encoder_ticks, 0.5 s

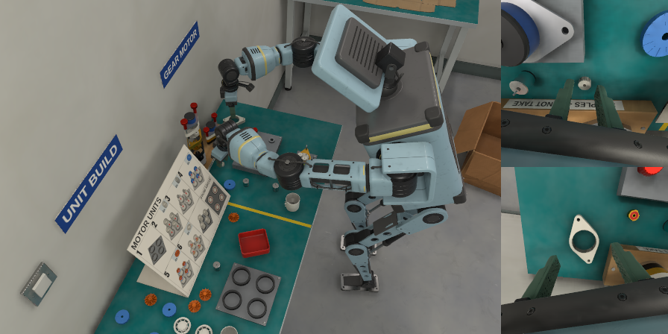R joints 110 23 -85 52 84 -89 20, 661 -238 82, -2 0 -100, -14 99 0, 75. L joints 105 -1 -86 42 76 -72 17, 671 8 29, 19 -10 -98, 45 89 0, 31. Torso joints 406. Base. Camera 364 1060 1395, 11 -60 -79, -99 -13 -4
3301,2313,1079,2634,3007,1037,2274,75,3241,2036,1065,2524,2909,1233,2242,31,406,0,0,2048

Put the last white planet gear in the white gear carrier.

3301,2313,1079,2634,3007,1038,2274,75,3227,2027,1065,2505,2902,1248,2232,31,406,0,0,2048
